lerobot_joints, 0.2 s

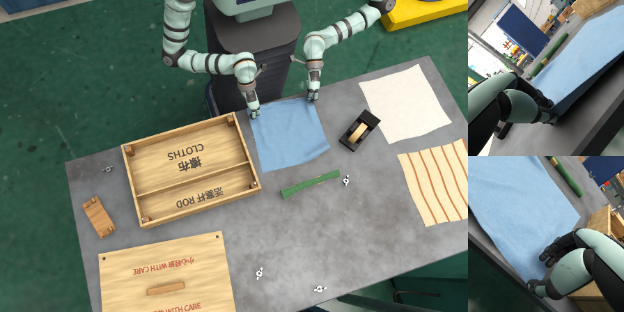R joints 6 21 -41 127 33 -114 84, 318 -105 875, -10 0 -99, 99 0 -10, 30, tips 13 18 104, 17 61 105, 3 61 105. L joints 23 49 -74 127 -2 -81 107, 344 121 870, 34 -7 -94, -92 20 -35, 0, tips 12 -36 106, 19 -43 106, 2 -41 106. Torso joints 338. Base. Camera 849 -361 2091, -29 10 -95, 31 95 1
{"right_j1.pos": 5.7, "right_j2.pos": 20.6, "right_j3.pos": -41.4, "right_j4.pos": 126.6, "right_j5.pos": 32.6, "right_j6.pos": -114.2, "right_j7.pos": 84.2, "right_grip.pos": 37, "right_thumb_x.pos": 12.9, "right_thumb_y.pos": 18.1, "right_thumb_z.pos": 104.1, "right_index_x.pos": 17.5, "right_index_y.pos": 60.9, "right_index_z.pos": 104.8, "right_middle_x.pos": 3.2, "right_middle_y.pos": 60.9, "right_middle_z.pos": 104.8, "left_j1.pos": 23.4, "left_j2.pos": 48.7, "left_j3.pos": -73.6, "left_j4.pos": 126.8, "left_j5.pos": -1.8, "left_j6.pos": -81.1, "left_j7.pos": 106.7, "left_grip.pos": 0, "left_thumb_x.pos": 12.0, "left_thumb_y.pos": -35.7, "left_thumb_z.pos": 105.6, "left_index_x.pos": 18.7, "left_index_y.pos": -43.0, "left_index_z.pos": 105.8, "left_middle_x.pos": 2.5, "left_middle_y.pos": -40.7, "left_middle_z.pos": 106.0, "t1.pos": 338.0, "forward.pos": 0.0, "left.pos": 0.0, "turn_left.pos": 0.0}

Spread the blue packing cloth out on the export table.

{"right_j1.pos": 6.2, "right_j2.pos": 22.5, "right_j3.pos": -44.2, "right_j4.pos": 125.9, "right_j5.pos": 26.5, "right_j6.pos": -108.6, "right_j7.pos": 84.6, "right_grip.pos": 37, "right_thumb_x.pos": 13.0, "right_thumb_y.pos": 17.8, "right_thumb_z.pos": 104.2, "right_index_x.pos": 17.4, "right_index_y.pos": 60.9, "right_index_z.pos": 104.8, "right_middle_x.pos": 3.2, "right_middle_y.pos": 60.9, "right_middle_z.pos": 104.8, "left_j1.pos": 23.4, "left_j2.pos": 48.7, "left_j3.pos": -73.6, "left_j4.pos": 126.8, "left_j5.pos": -1.8, "left_j6.pos": -81.1, "left_j7.pos": 106.7, "left_grip.pos": 0, "left_thumb_x.pos": 13.7, "left_thumb_y.pos": -49.5, "left_thumb_z.pos": 101.3, "left_index_x.pos": 16.6, "left_index_y.pos": -31.4, "left_index_z.pos": 101.6, "left_middle_x.pos": 3.4, "left_middle_y.pos": -35.6, "left_middle_z.pos": 104.0, "t1.pos": 338.0, "forward.pos": -0.2, "left.pos": 0.0, "turn_left.pos": 0.0}
